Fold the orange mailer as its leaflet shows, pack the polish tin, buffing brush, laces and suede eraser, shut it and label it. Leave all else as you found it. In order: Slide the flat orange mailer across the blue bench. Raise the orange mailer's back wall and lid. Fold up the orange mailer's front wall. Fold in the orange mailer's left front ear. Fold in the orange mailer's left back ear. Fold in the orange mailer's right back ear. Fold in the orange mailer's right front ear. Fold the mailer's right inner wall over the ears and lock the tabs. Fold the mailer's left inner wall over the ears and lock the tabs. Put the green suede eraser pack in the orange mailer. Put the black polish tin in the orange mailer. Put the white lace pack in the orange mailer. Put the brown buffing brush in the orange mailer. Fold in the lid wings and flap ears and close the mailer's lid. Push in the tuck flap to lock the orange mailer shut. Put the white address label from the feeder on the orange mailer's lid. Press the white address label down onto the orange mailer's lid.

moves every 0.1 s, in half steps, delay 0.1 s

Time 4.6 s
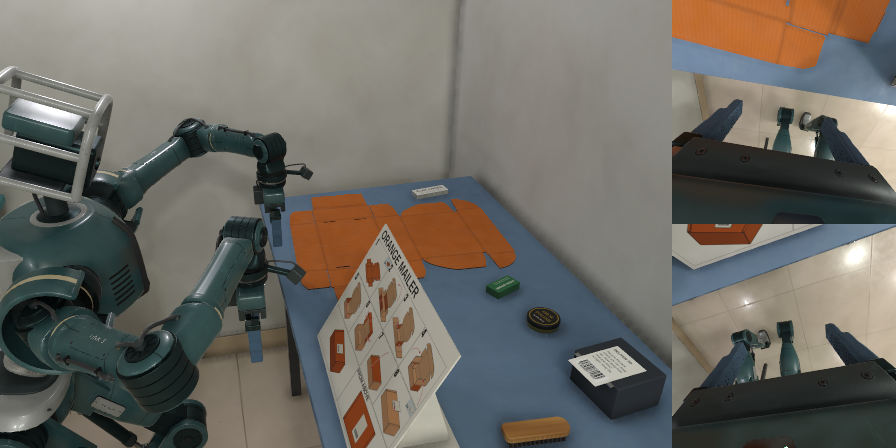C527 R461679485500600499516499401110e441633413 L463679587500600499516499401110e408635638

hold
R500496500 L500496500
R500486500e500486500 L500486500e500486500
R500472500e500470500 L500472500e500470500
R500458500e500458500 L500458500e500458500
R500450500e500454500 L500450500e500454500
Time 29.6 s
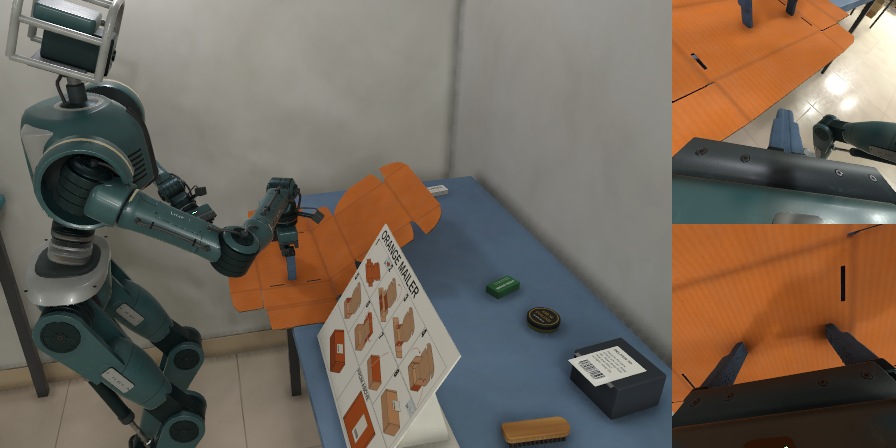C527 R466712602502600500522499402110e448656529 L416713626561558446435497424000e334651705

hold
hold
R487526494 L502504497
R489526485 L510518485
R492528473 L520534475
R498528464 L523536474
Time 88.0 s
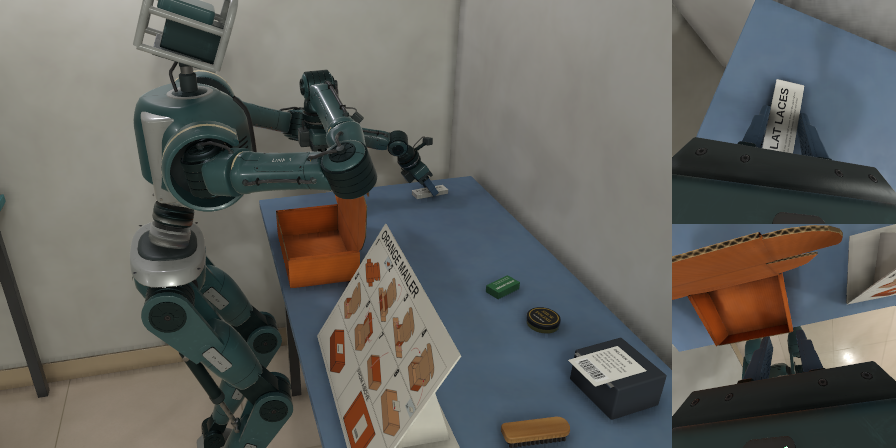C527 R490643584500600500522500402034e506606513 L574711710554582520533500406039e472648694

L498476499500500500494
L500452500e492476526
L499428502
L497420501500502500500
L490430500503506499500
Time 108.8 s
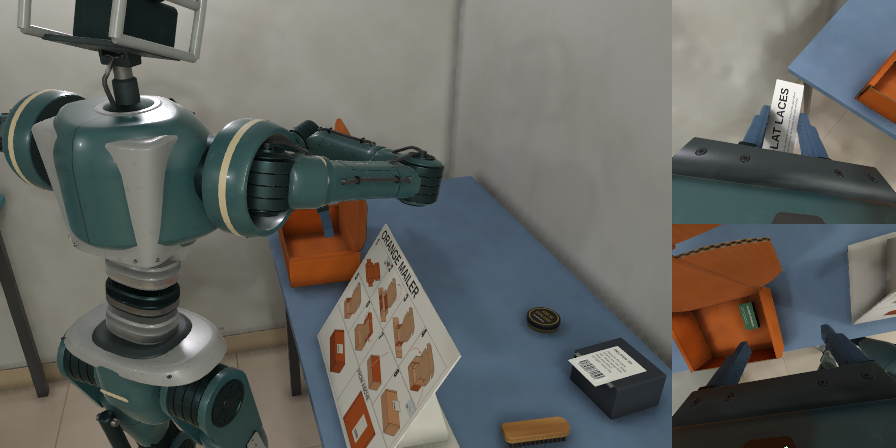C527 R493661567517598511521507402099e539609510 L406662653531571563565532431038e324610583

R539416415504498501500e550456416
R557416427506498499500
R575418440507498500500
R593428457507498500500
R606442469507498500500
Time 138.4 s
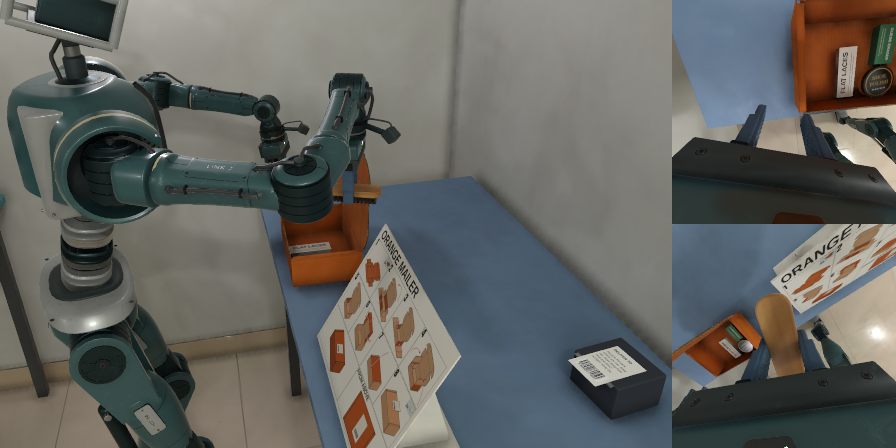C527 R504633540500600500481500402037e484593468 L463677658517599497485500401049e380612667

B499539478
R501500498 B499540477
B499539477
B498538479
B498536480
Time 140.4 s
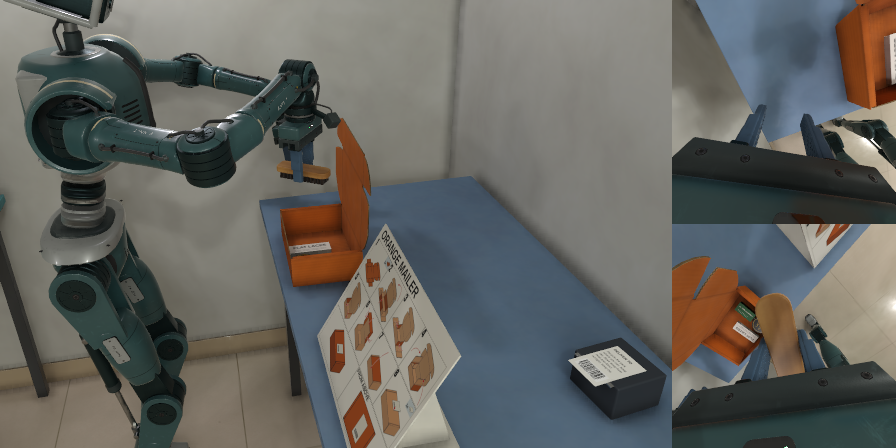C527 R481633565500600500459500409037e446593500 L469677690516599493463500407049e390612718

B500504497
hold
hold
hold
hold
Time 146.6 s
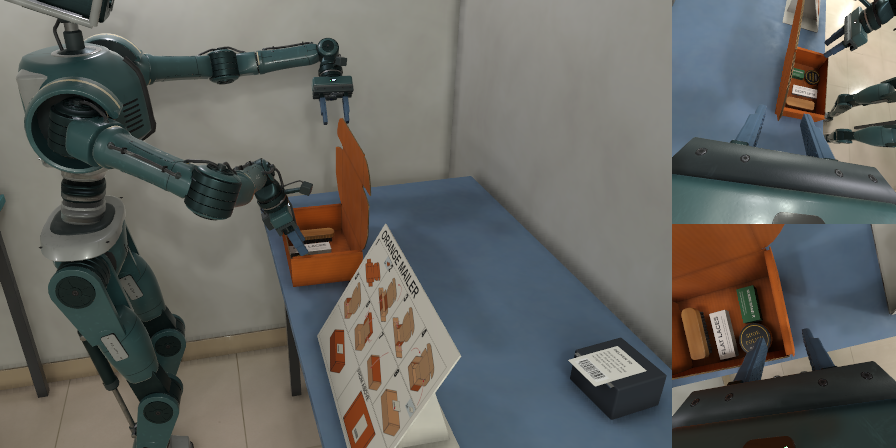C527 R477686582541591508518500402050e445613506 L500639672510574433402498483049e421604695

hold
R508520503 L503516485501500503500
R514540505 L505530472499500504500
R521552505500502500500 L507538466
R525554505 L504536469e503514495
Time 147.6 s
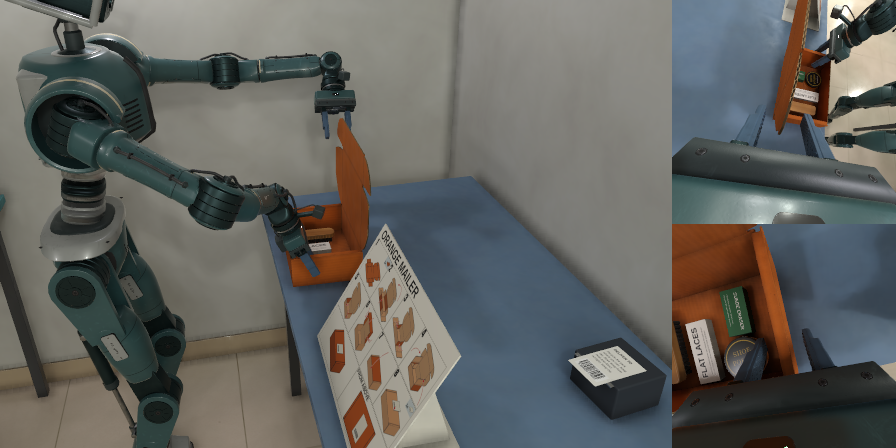C527 R484702583541591508517500401050e445621512 L501647665509574433402496483049e422607693

hold
R501500498500500500460 L500500500500500500460
R501500498500500500460 L500500500500500500460
R500500500500500500460 L500500500500500500460
R500500500500500500464e503494502 L500500500500500500462
hold
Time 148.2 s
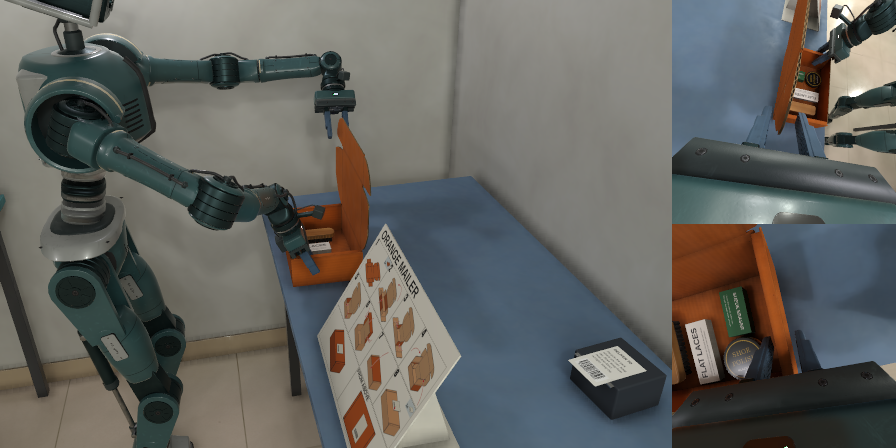C527 R484702583542591508517500401022e445620512 L501647665509574433402496483025e422607693

R502498501
hold
hold
L500500500502502494500
L500502500505502482500
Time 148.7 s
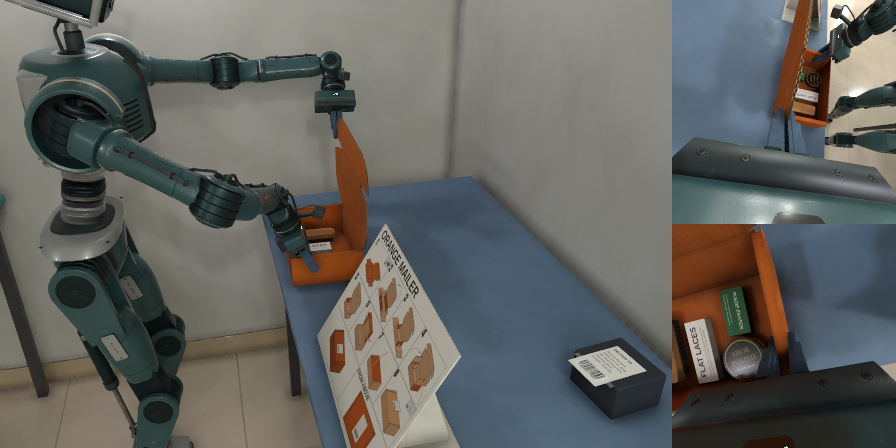C527 R484702583541591507517500402012e445620512 L501647665509574433402496483002e421607694

L502502501507500466500
L502504501508498452500
L502504501511498445500
L502504501511500442500
L502504501512500440500e432528543
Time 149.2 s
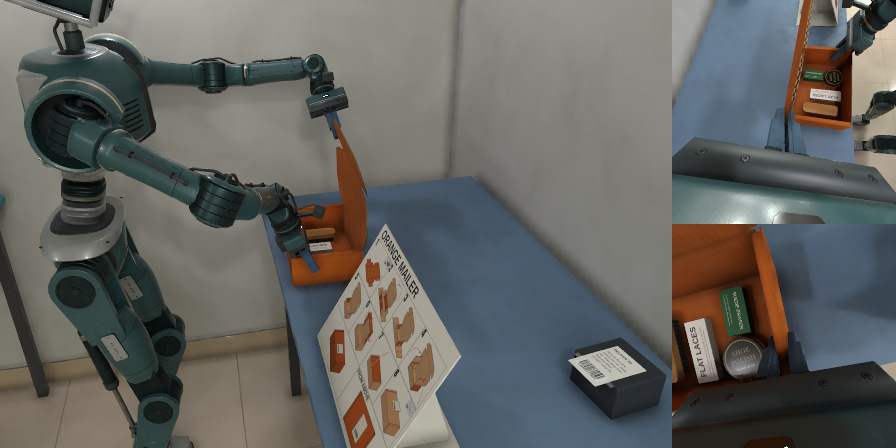C527 R484702583541591507517500401012e446620513 L501647665536569438407534484002e405616708

L502506501512500440500
L500506500512500440500
L500506500513500439500
R499500502501498498500 L500506500511500445500
L502504501511500456500
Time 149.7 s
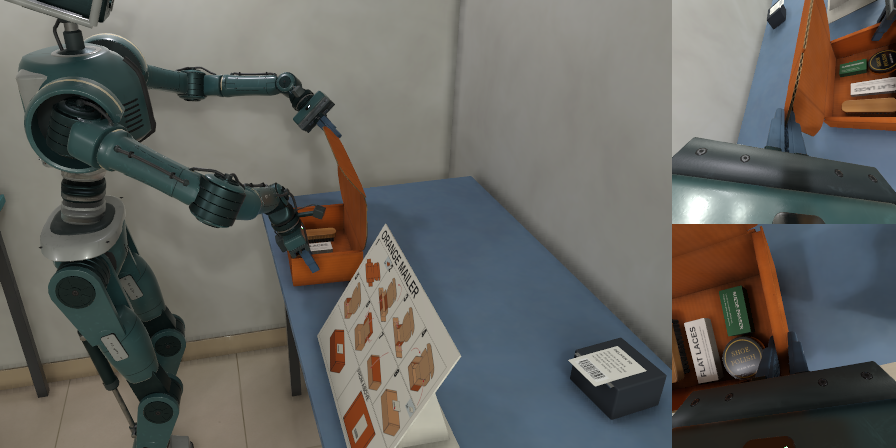C527 R484702583541591507517500401012e446620513 L501648664568546443438578488002e389625714

L503504502508500474500
L503504502505498486500
R500498500 L504502501501498503500
L504502501499498519500
L504502501497500537500
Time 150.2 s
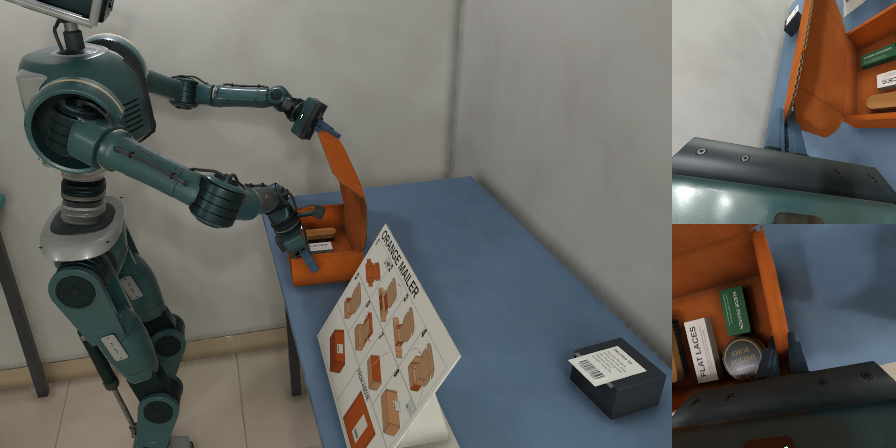C527 R484702583542591507517500401012e446620513 L501648665573539444448585490002e388626714

L503502502492498550500e547460496
L503502502490498561500
L503502502489498565500
L503502502492500558500
L502502501494500544500
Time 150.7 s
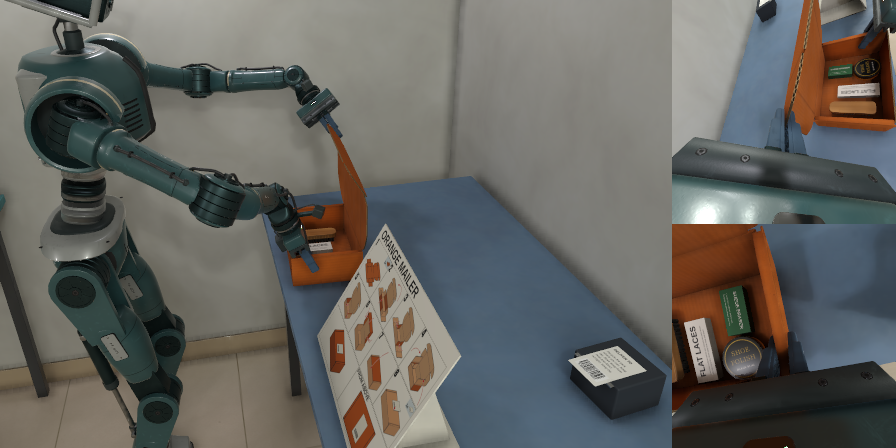C527 R484702583542591507517499401012e446620513 L502647665547565440414548485002e404616709

R500500500501498498524 L502502501495500528540
L500502500498500513540
L500502500501500503540
L500498500501500498537
hold
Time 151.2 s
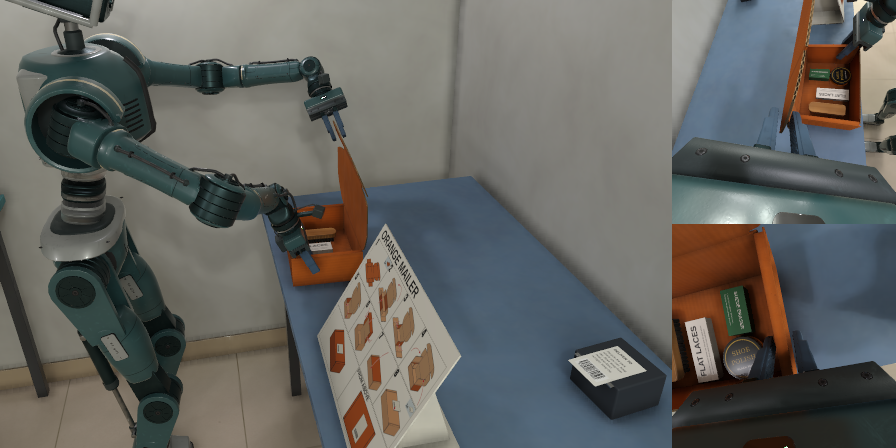C527 R484702583542590507518500402035e445620513 L502648665535570438407532484026e408614706

R500500500
hold
hold
R494488498
R483466496
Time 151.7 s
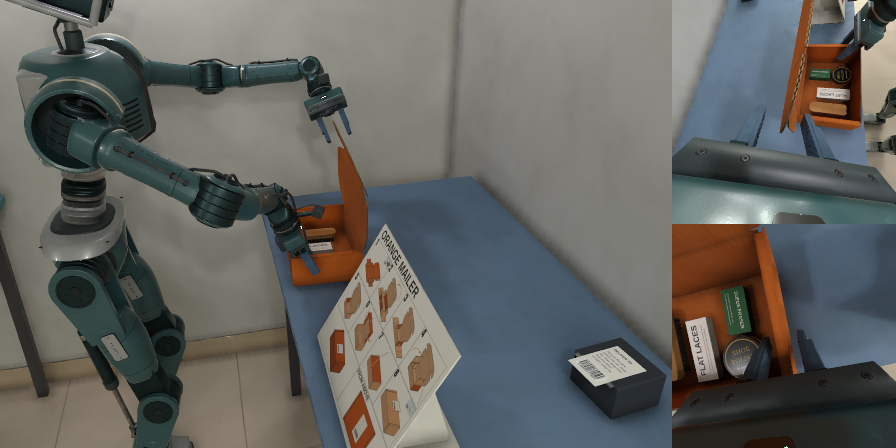C527 R484702583542590507518500402036e445620512 L502647665535570438407532484050e408614706

R475444495
R469432496
R478432493500498500514e503462475
R494442491500494500500
R520444485503488499500
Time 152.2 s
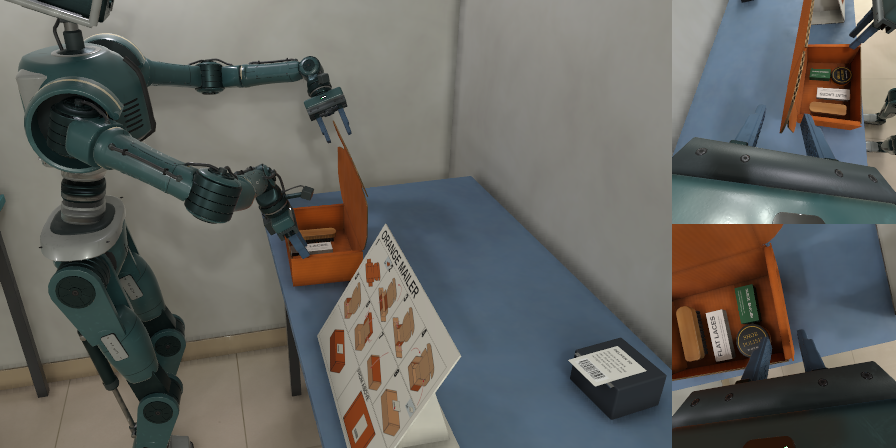C527 R478688582542590508518500402042e445613507 L502647665535570438407532484050e408615706

R547436477504482498500
R570424468505474496500
R581418463505466496500
R586412459508458496500
R584414458509450494500e478454461
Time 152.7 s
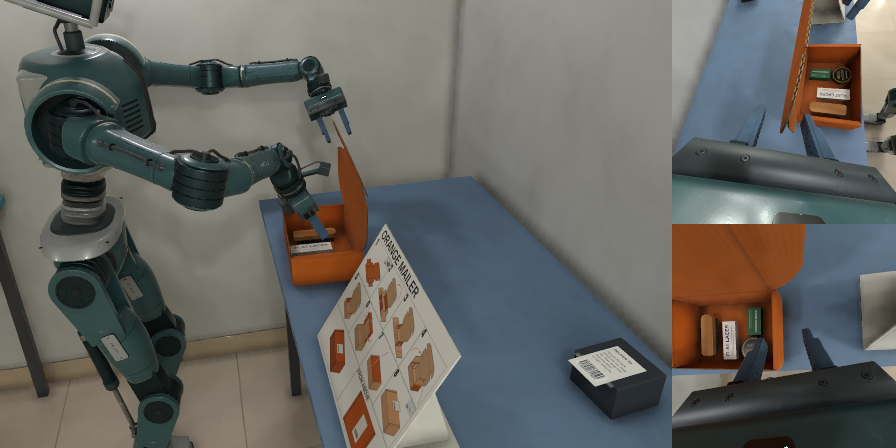C527 R491670575541589519537503407050e442602496 L502647665535570438407532484050e408615706

R576422460508444491500
R561436467510440490500
R546450476511436491500
R531462483511436491500
R519472494511434491500
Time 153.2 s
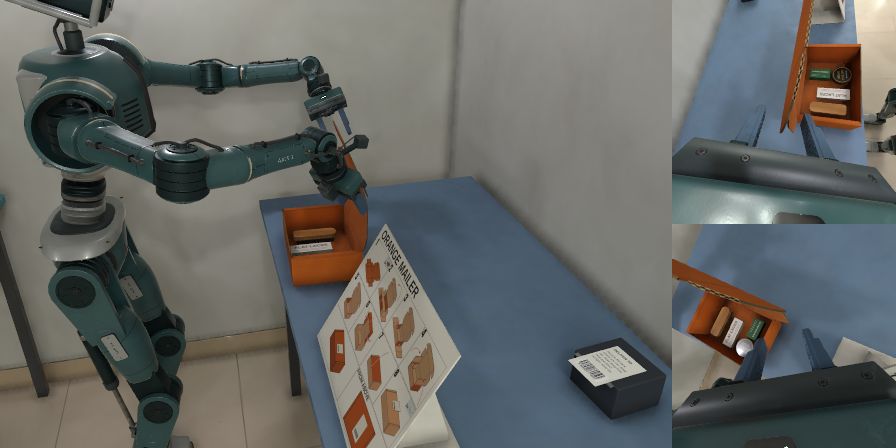C527 R510650565528583548581507442050e438597490 L502647665535570438407532484050e408614706

R512478503510434490500
R511480512510434490500
R512474521510434490500
R515472525511440491500
R514472522508454491500
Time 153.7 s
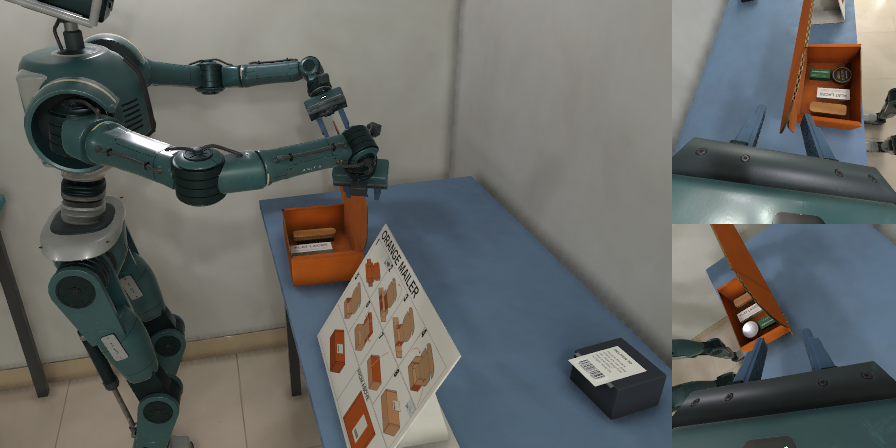C527 R514644567499576565600503499050e447601504 L502647665535570438407532484050e408614706

R511480515506470495500
R505490506501486498500
hold
hold
R500500500
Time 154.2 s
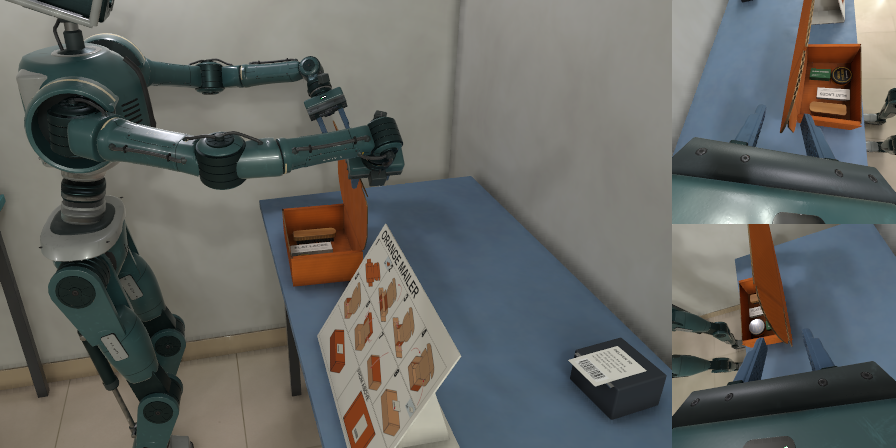C527 R516640570488574566598500517050e450600512 L502647665535570438407532484050e408614706

R498506506 L500500500498500506503
R498520518501502498500e499504497 L500498500496498519500
R495536528 L500496500494498530500
R495546535500504500500 L500494500493498539500
R495548540 L500496500494498537500
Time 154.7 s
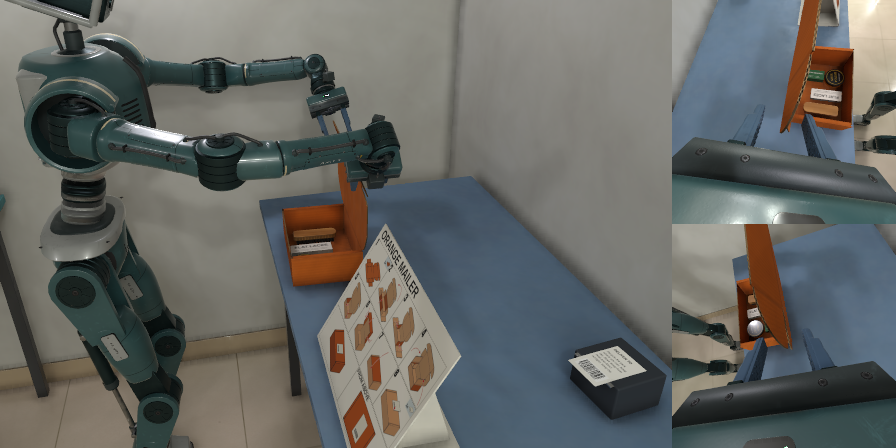C527 R515644573489574566599499516050e450601512 L502647665527572437404520482053e412612703

R494542537 L501500496496498524500
R495536533 L501514484498500513500
R495528525 L506534470
R499520516 L508542464
R501508506 L507536468
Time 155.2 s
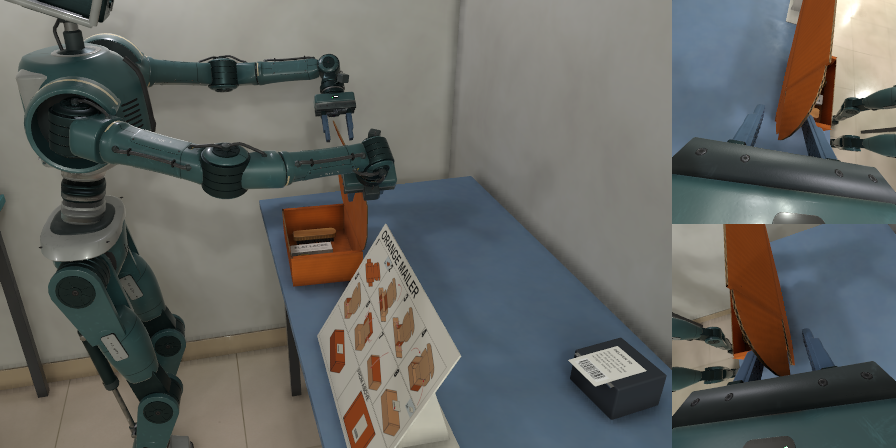C527 R513655582490574566599500515050e450607516 L503651660512574434402500481053e421611693

R501502503500500500497 L505524479500500500497
L501512491
R500500500500500500497 L501504498500500500497
hold
R498500499500500500497 L500498500500500500497
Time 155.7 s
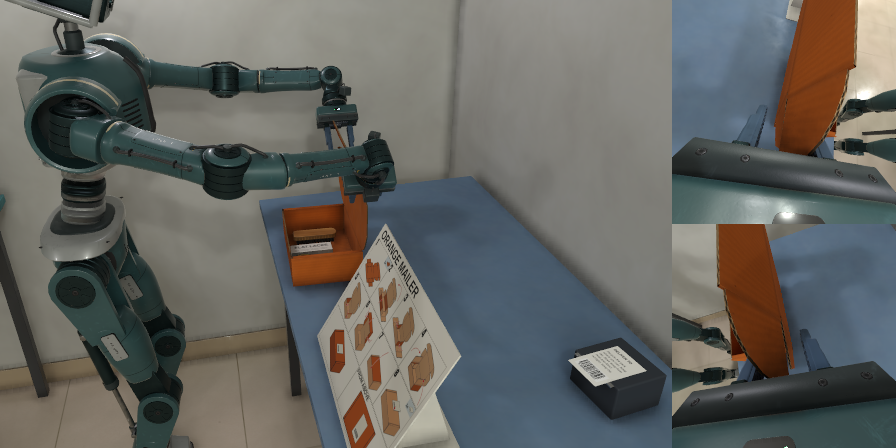C527 R514656583490574566599500515044e450607517 L503656657512574434402500481047e422613691

hold
R500500500500500500497 L500500500500500500497
hold
R500500500500500500497 L500500500500500500497
hold
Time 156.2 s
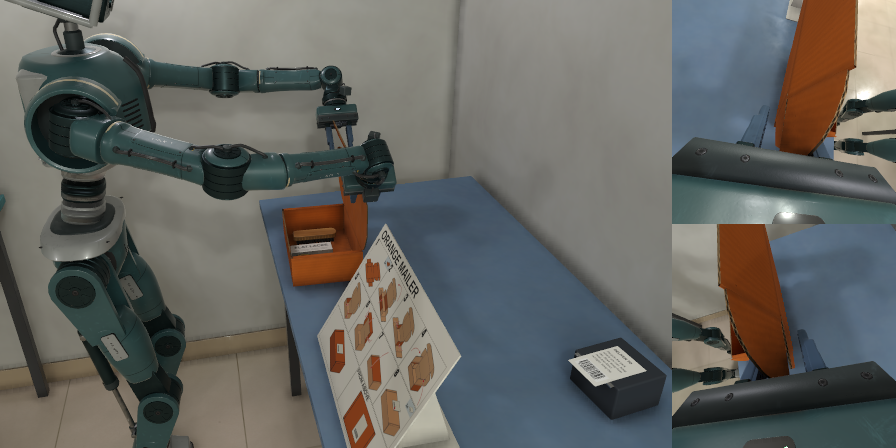C527 R514656583490574566599500515035e450607516 L503655657512574434402500481038e421613691

R500500500500500500497 L500500500500500500497
hold
R500500500500500500497 L500500500500500500497
hold
R500500500500500500497 L500500500500500500497
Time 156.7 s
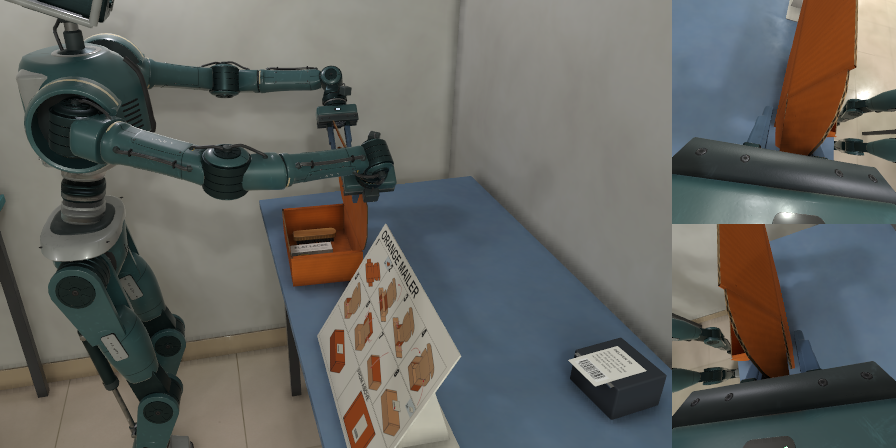C527 R514656583490574566599500515029e450607516 L503655657512574434402500481032e421613691

hold
R500500500500500500497 L500500500500500500497
hold
R500500500500500500497 L500500500500500500497
hold
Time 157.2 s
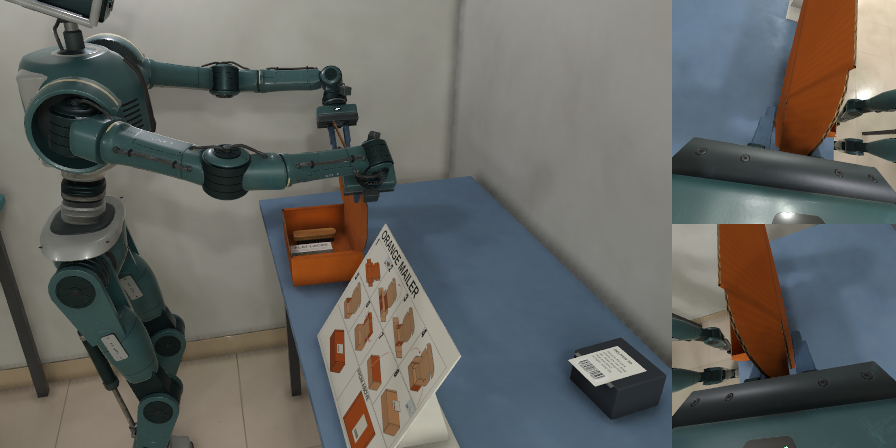C527 R514656583490574566599500515020e450607516 L503655657512574434402500481023e421613691

R500500500500500500497 L500500500500500500497
hold
R500500500500500500497 L500500500500500500497
hold
R500500500500500500497 L500500500500500500497
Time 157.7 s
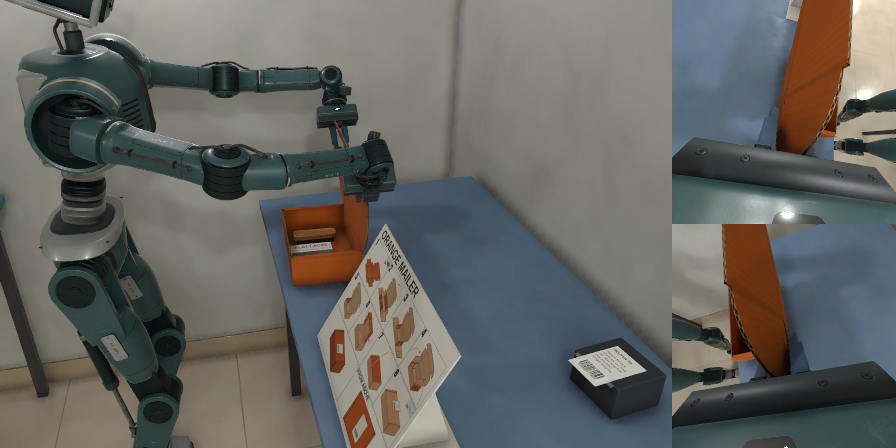C527 R514656583490574566599500515014e450607516 L503655657512574434402500481017e421613691

hold
R500500500500500500497 L500500500500500500497
hold
R500500500500500500497 L500500500500500500497
hold
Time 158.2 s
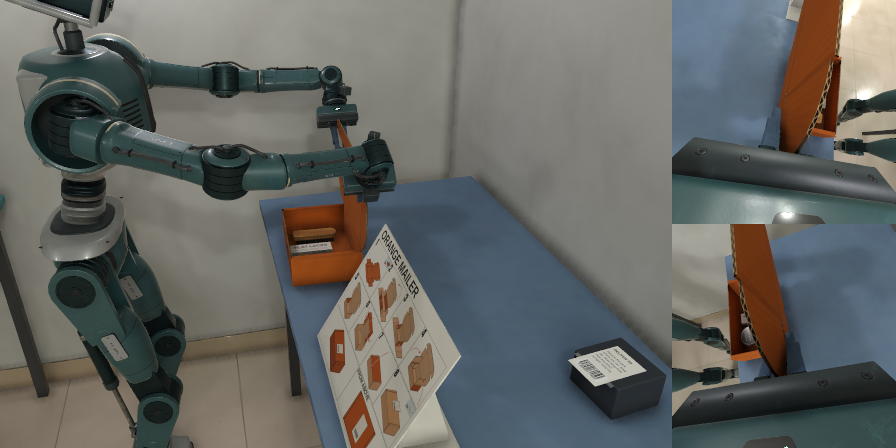C527 R514656583490574566599499515004e450607516 L503655657512574434402500481007e421613691

L500500500500500500497
hold
R500500500500500500497
hold
R500500500500506500500 L498500499500494500500e487500515
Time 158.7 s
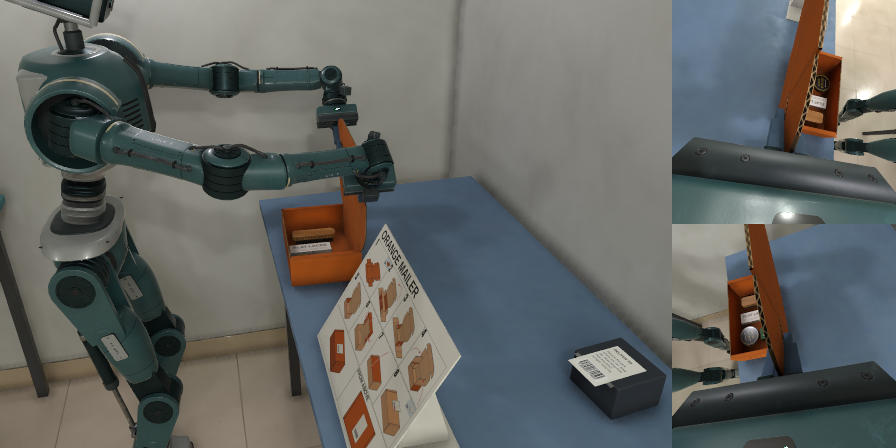C527 R514656583490574566599500515003e450607516 L503655657512574434402500481003e421613691

R497500501500520500507 L496500499500480500507e471506538
R493500500500534500500 L492502497500466500500
R488500499500546500500e472488425 L491502496500454500500
R487500501500554500500 L489502495500446500500
R489500502500558500500 L488502492500444500500
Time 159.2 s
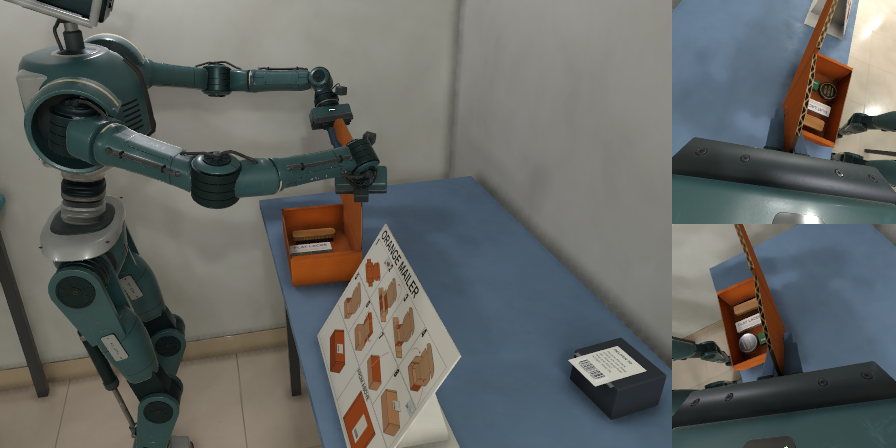C527 R512656583508574566599499489004e445605502 L502655656530574440410500456004e410616704

R488500504502558501507 L488502492500444500507
R487500505502556501500 L490502490500446500500
R488502507503554499500 L492502490498448499500
R487502508503552499500e498496496 L492504490498450499507
R489502509503552499507e499518502 L493504488499448497500
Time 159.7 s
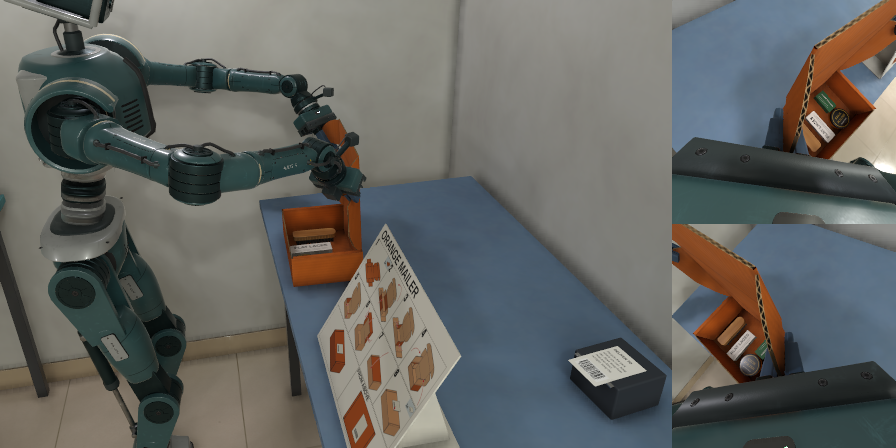C527 R509656583538574556584498446005e442599495 L499655655553574459438501422005e402615711

R488504511503554499500e505524513 L495502487499446497500
R489504512503556499500 L495502487498444496500
R488504514504558498500 L496502485499444494507
R488504514505558496500 L496502485497444493500
R490506515506556495507 L494502484497444493500
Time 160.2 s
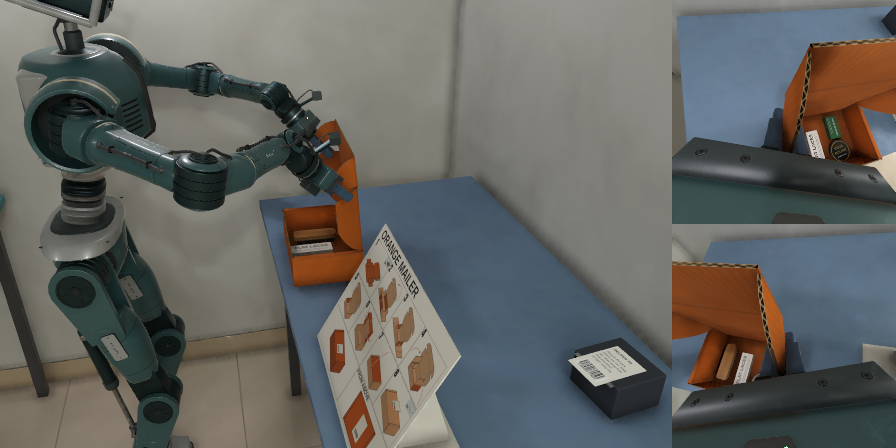C527 R505656585564571529543498410006e444606501 L496656652569572492487501401007e404620707

R490506515506554495500 L494502484497446493500e535526456
R489506512506546495500 L494500484497454491500e530522460
R487508508506536492500 L492502487498466489500e520520468
R479512503506522485500 L481506489501480481500
R467518499505512475500 L469512489505490472500
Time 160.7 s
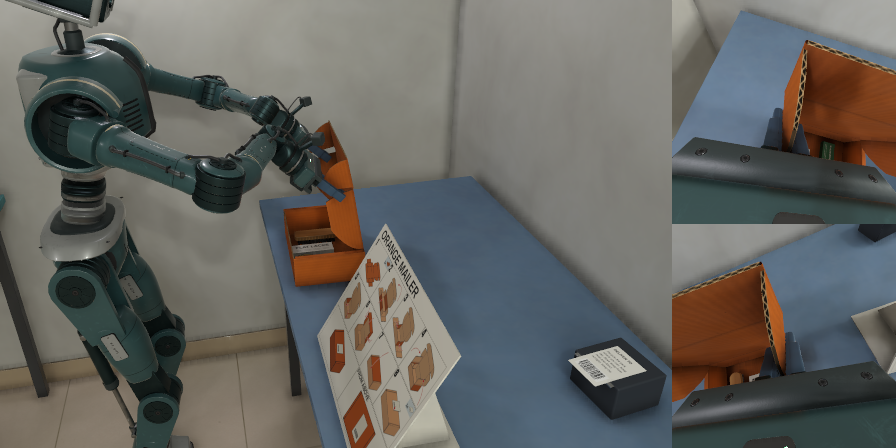C527 R502657588575566505505502400007e448612511 L494657649572567518526498403007e410625699

R457526495505506465500e488536499 L459520489506496463500
R454530493505502460500 L455524491507498458500
R454536493505500460500 L455530491507500458500
R457538492504502462500 L458532491507500461500
R461538493503502463500 L462532491508500464500e471536492
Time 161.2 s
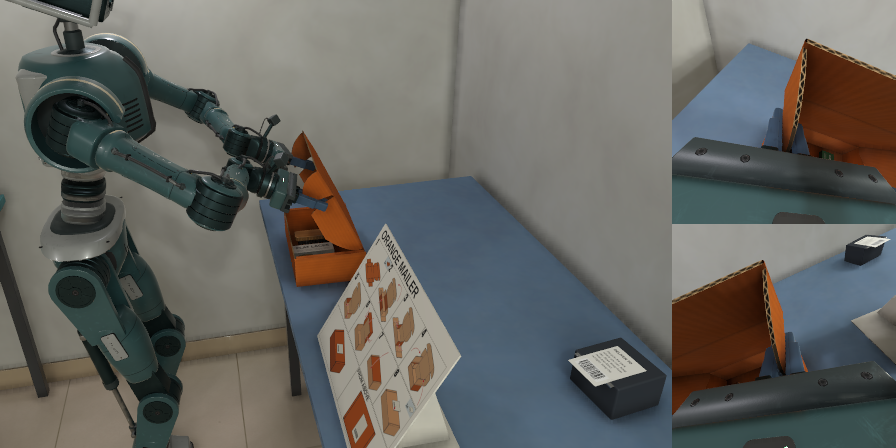C527 R491662587592538505502508400006e444622511 L483662647589539524529493405007e400635700

R470532494503502471500 L470526494506500470500
R482522498501502484500e494520513 L483516496504500483500
hold
hold
hold
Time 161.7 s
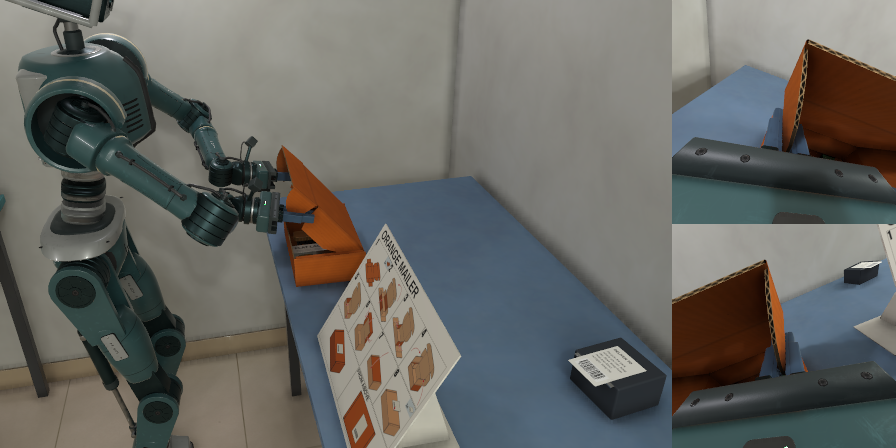C527 R485668586598517505503510401006e441630513 L476668645595518525527490404007e395641699

R500504500499500502490 L503500499502500501512
hold
hold
R500504500497502501500
L493498500
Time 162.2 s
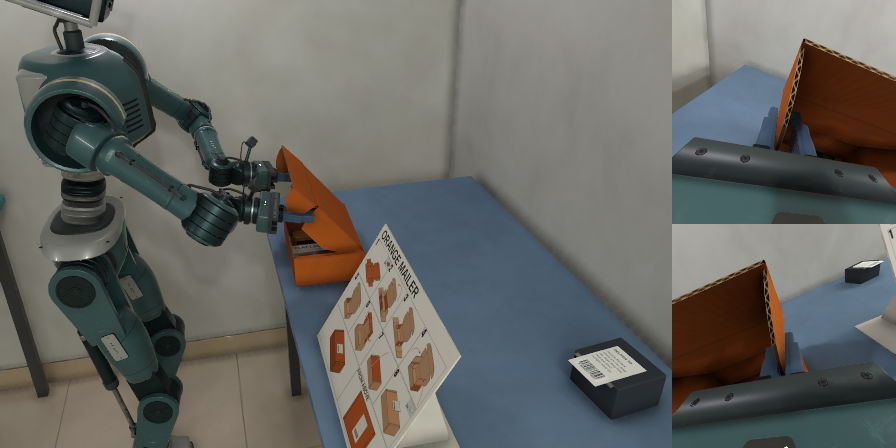C527 R485668586598517506504511401006e441630513 L476667645595518524526490404019e395641699

L476494493499498502500
L470492491498500506500
L477494494497502515500
L489494502495504528500
L492492504490506546500e513464523
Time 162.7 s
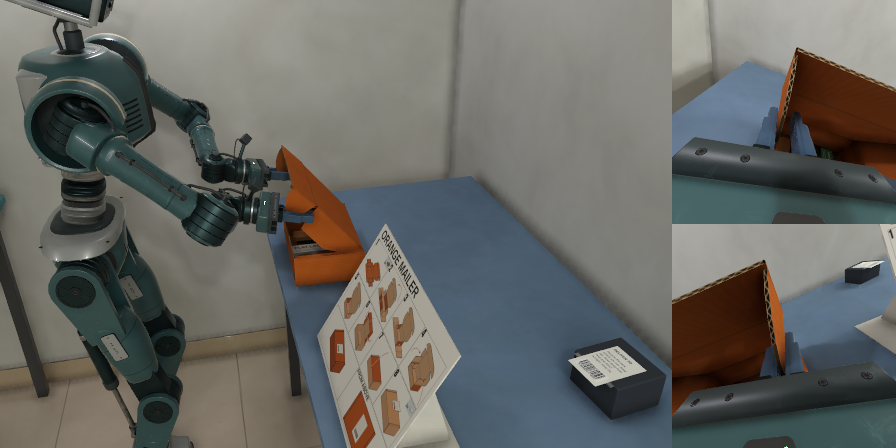C527 R484668586598517506504511401006e441630514 L471666644594526523527491404019e393640701

L492488504485506560500e517460524
L488486504484508566500
L485484504484510569500
L483482503483510571500
L483482500482508568500
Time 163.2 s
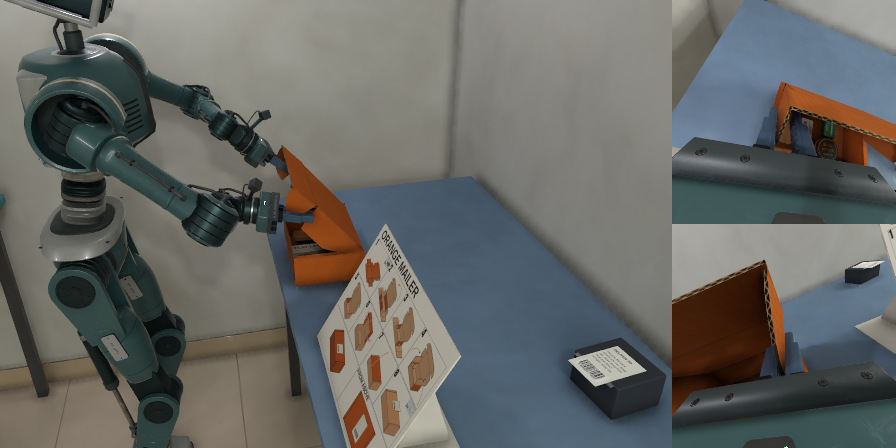C527 R484668586598517506504511401006e441630514 L468662645566574511524493403019e399629706

L484484499485506553500
L488490499492504533481
L494496501496502517500
hold
L501500498500500500500
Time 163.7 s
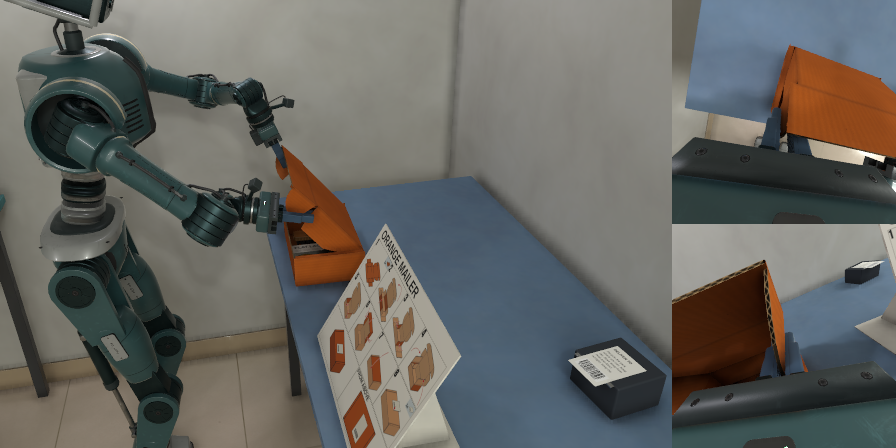C527 R484668586598517506504511401006e441630514 L465659646537593502523493403006e403625705

R502504497499502502513
hold
hold
hold
R493498500
